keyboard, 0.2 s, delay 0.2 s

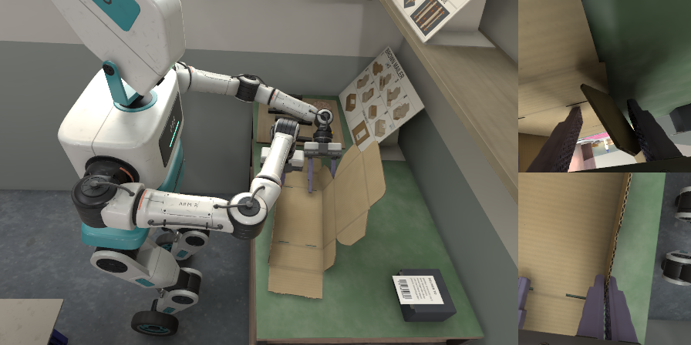R 113 850 685, 1 100 2, -100 0 8, 3. L 269 874 701, -3 55 -83, 99 -12 -11, 62. Base. Camera 897, 4 75 66, 100 -6 0

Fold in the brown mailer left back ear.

R> z23 B 0 0 0.1
